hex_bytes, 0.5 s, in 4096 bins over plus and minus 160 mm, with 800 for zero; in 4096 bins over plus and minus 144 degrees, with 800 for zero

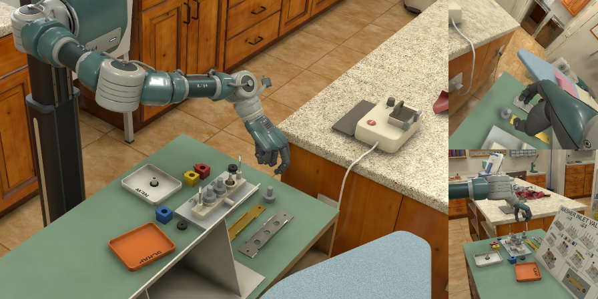R 175 1074 1400, 0 100 0, 80 0 -60, 38, tips 15 21 124, 24 73 126, 7 74 125, -10 40 66, -21 39 58. Base. Camera 2045, 3 59 80, 100 -5 0

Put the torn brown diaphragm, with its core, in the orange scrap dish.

5D842D7EA800800800C358018408007FA7B38018007BC8008008008008017FF815800800800
